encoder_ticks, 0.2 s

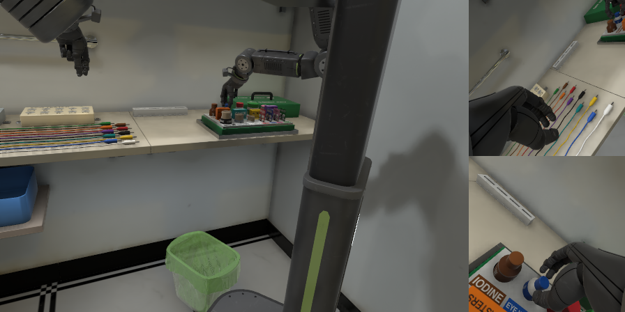R joints -20 25 11 107 5 -58 42, 386 -413 880, 4 2 -100, 80 -60 2, 26, tips 12 20 104, 20 59 106, 5 59 105, -8 34 53, -18 33 49. L joints 38 32 -45 95 54 -65 -9, 539 98 1013, 0 0 -100, -64 77 0, 9, tips 13 -28 104, 20 -50 105, 5 -50 105, -8 -34 55, -18 -33 50. Torso joints 891. Base. Camera -168 627 1107, 41 -84 -35, -89 -46 7
1818,2332,2171,3265,2102,1389,2524,26,12,20,104,20,59,106,5,59,105,-8,34,53,-18,33,49,2480,2413,1535,3134,2662,1311,1942,9,13,-28,104,20,-50,105,5,-50,105,-8,-34,55,-18,-33,50,891,0,0,2048

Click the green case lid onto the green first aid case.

1814,2341,2181,3291,2115,1364,2522,26,12,20,104,20,59,106,5,59,105,-9,34,55,-17,33,49,2480,2413,1535,3134,2662,1311,1943,10,13,-29,104,20,-50,105,4,-51,106,-8,-34,55,-18,-33,50,892,0,0,2048
